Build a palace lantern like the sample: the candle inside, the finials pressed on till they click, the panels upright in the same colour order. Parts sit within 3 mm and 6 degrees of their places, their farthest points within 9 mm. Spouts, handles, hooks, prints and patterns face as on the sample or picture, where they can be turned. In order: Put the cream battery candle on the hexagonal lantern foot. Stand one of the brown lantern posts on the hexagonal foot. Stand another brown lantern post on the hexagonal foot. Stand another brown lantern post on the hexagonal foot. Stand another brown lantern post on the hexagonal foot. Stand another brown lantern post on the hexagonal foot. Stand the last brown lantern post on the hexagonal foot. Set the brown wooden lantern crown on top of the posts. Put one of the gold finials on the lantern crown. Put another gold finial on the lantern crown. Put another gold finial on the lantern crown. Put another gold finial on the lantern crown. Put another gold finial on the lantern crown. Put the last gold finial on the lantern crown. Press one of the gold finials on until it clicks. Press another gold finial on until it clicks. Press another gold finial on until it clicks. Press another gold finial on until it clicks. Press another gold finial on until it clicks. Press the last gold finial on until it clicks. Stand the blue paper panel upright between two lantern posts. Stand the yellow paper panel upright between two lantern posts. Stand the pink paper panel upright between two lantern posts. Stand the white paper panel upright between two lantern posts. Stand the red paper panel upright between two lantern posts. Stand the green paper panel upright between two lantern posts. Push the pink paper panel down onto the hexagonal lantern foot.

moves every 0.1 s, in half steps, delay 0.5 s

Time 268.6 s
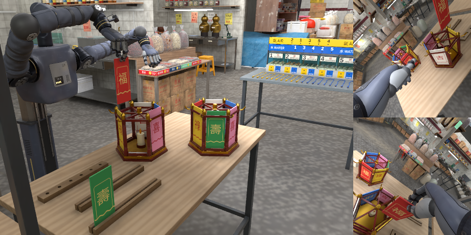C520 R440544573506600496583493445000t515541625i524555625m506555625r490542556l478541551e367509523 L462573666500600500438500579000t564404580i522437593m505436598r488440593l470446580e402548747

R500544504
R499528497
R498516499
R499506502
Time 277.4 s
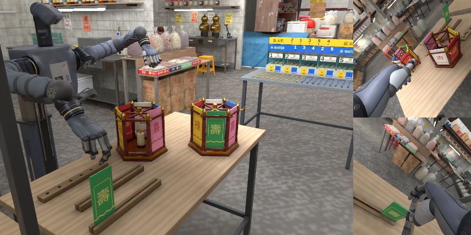C520 R443601446505600497584494445030t515524624i524569625m506569625r490541566l479540559e346547492 L462573666500600500438500579000t564404580i522437593m505436598r488440593l470446580e402548747

hold
R503514499501500503500t500504500i500497500m500496500
R505528496t500505500
R505534496t500505500i500497500m500495500
R502530497t500504500i500496500
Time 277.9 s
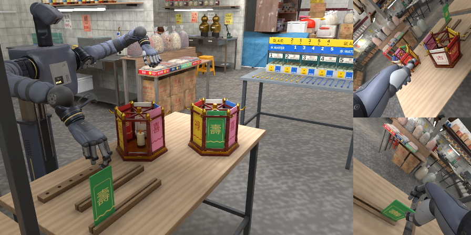C520 R442604446506600497584494445030t515524624i524569625m506569625r490541566l479540559e346549492 L462573666500600500438500579000t564404580i522437593m505436598r488440593l470446580e402548747

R500522500t501504499i499499500
R499512502t500501500i500499500
Rt500504499i500499500m500498499
Rt501509497i499496499m500495498r500500498l500500498
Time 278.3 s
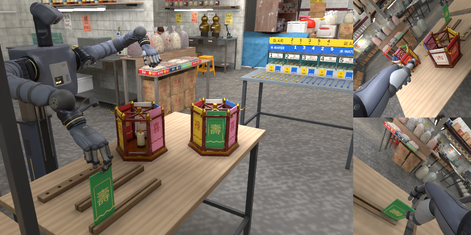C520 R443608446504600497584495445023t515528624i524566625m506566625r490541566l479540559e348550493 L462573666500600500438500579000t564404580i522437593m505436598r488440593l470446580e402548747

Rt500501500i500501500m500499500r500499500l500500501
Rt500496501i500500501m500502501
Rt499497502i501499501m500499501r500500502
Rt500501501i500497501m500497501
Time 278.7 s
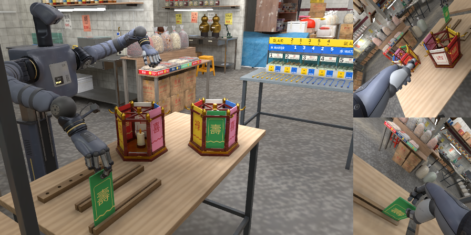C520 R443612445504600497584495445018t515531624i524564625m506563625r490541566l479540559e349553493 L462573666500600500438500579000t564404580i522437593m505436598r488440593l470446580e402548747

Rt500504500i500494500m500496500
Rt500505500i500494500m500495500
Rt500504500i500493500m500495500
Rt500504500i500494499m500495500
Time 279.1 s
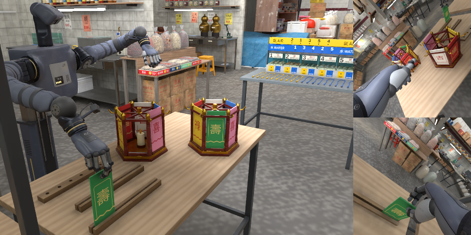C520 R443612445504600497584495445015t515533624i524564625m506562625r490540565l478539560e349553493 L462573666500600500438500579000t564404580i522437593m505436598r488440593l470446580e402548747

Rt500504500i500494499m500495500
Rt500502499i499498499m500499499
Rt501509497i499496499m500497498r500500498l501500498
Rt502516494i498493497m500495496r500500497
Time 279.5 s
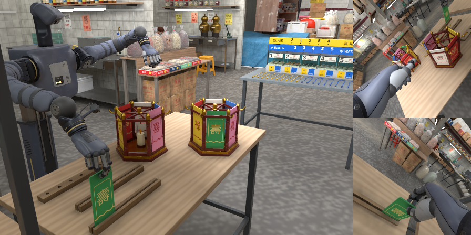C520 R443612445504600497584495445006t515536624i524557626m506557625r490540566l478540560e349553493 L462573666500600500438500579000t564404580i522437593m505436598r488440593l470446580e402548747

R500498500t502517493i498492496m500493496l501500497
R500482500i498491497m499492497r500500497
R500462500i498491497r500500497l501500497
R500446500e498470503
R500434504500502500500m500493496r500500497l500500498e498464503
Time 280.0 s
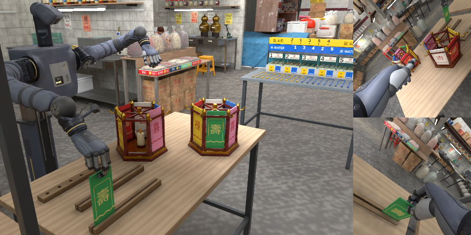C520 R443612445504600497584495445001t515538624i524554626m506554625r490540566l479540560e349553493 L462573666500600500438500579000t564404580i522437593m505436598r488440593l470446580e402548747

R503424523500506500500l500500498
R504422544500512500500
R508432570500518500500r500501497l500501498
R511444589500524500500
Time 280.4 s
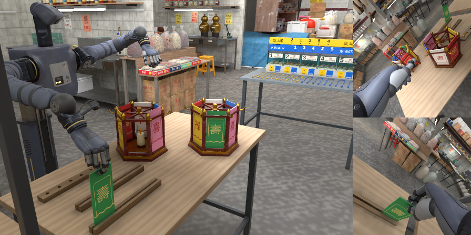C520 R443608445504600497584495445000t515539624i524553626m506553625r490540562l479540557e348551493 L462573666500600500438500579000t564404580i522437593m505436598r488440593l470446580e402548747

R512450599500526500500e501452514
R512452599500526500500r500501499l500501498e512452519
R512454599502526501500e524454523
R512454599502528501500
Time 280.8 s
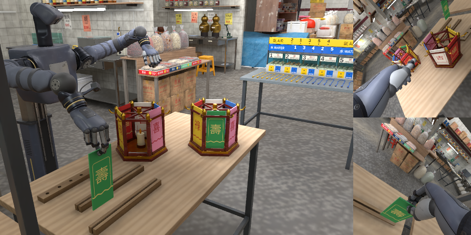C520 R444593450504600497581495441000t515539624i524553626m506553625r490540559l479540554e346543493 L462573666500600500438500579000t564404580i522437593m505436598r488440593l470446580e402548747

R512452599500528500500t502516494r499501499
R514452599500526500500
R513452600502526501500e546454548
R512452599501526503500e548454553
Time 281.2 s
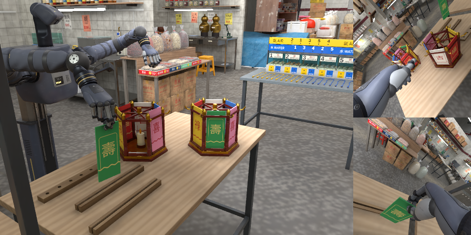C520 R446582468504600496570494429000t515539624i524553626m506553625r490541557l479541552e346533496 L462573666500600500438500579000t564404580i522437593m505436598r488440593l470446580e402548747

R512452599499526502500e550458557
R512454599500526500500e552462562
R512454599502526501500e550466569
R513452598502526501500e550470573
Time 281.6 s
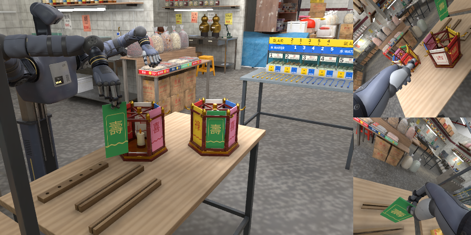C520 R448571492504600495552493415000t515539624i524553626m506553625r490542556l478542551e353524503 L462573666500600500438500579000t564404580i522437593m505436598r488440593l470446580e402548747

R513452598500526500500e550472577
R512454599500526500500e549478584
R512454599500526500500e547484590
R511456597500526500500e545490593
